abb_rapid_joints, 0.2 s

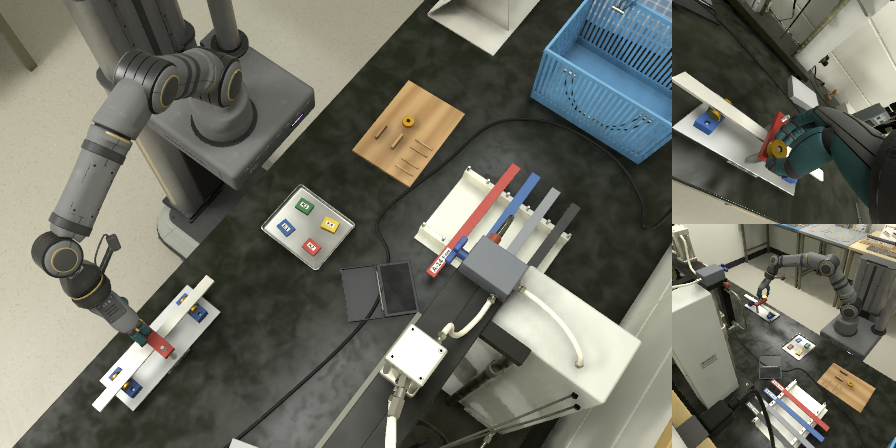R joints 74 30 -3 76 40 62 -81, 279 -463 57, -1 0 -100, 98 -18 -1, 25, tips 13 21 104, 20 58 105, 5 59 105. Torso joints 518. Base. Camera 726 -457 1222, -23 29 -93, 79 61 0
MoveAbsJ [73.6,30.5,-3.2,76.2,39.5,62.3,-81.0], vmax, fine, tool0;
g_MoveTo 25.1;
Set_thumb [12.6,20.6,104.0];
Set_index [19.9,57.7,105.0];
Set_middle [5.3,58.9,105.1];
Set_torso [518.0];
Set_base [0.0,0.0,0.0];

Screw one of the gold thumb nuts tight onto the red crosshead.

MoveAbsJ [70.7,26.1,-5.4,82.9,39.5,53.7,-72.0], vmax, fine, tool0;
g_MoveTo 6.3;
Set_thumb [13.6,32.3,101.5];
Set_index [19.2,52.7,104.0];
Set_middle [5.3,53.7,103.5];
